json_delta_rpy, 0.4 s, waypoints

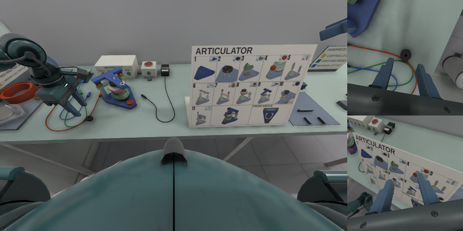R 412 -351 317, 54 45 -71, 64 -77 0, 44. L 396 358 72, 0 1 -100, -100 -4 0, 42. Base. Head 0 52. Camera 104 0 403, 62 0 -79, 0 -100 0

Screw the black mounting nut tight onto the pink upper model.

{"right": {"position": {"x": 0.0, "y": 0.1, "z": 0.4}}, "left": {"position": {"x": -2.0, "y": -1.3, "z": -54.7}, "rotation": {"roll": -0.5, "pitch": 0.0, "yaw": 0.0}}, "base": {"forward": 0.0, "left": 0.2, "turn_left": 0.0}}
